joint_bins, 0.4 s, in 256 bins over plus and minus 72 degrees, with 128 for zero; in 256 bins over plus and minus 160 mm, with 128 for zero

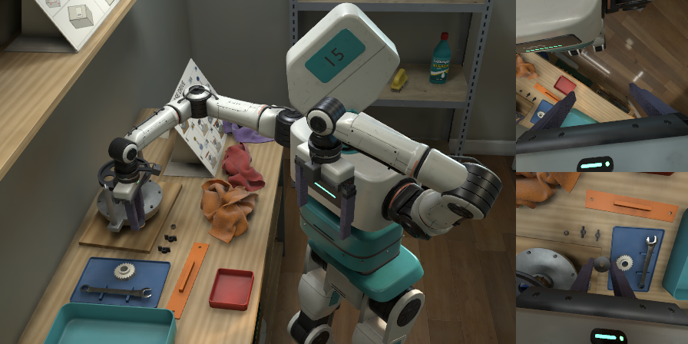R joints 97 68 -98 87 92 -89 68, 475 -446 143, 0 -1 -100, 75 66 0, 39. L joints 156 36 -104 107 -33 101 -110, 271 139 447, 0 0 -100, 0 100 0, 128. Torso joints 391. Base. Camera 951 866 1330, -46 -65 -61, -80 60 -4

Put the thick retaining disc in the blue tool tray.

117 113 121 128 125 146 144 58 128 128 128 128 128 128 128 255 129 128 128 128
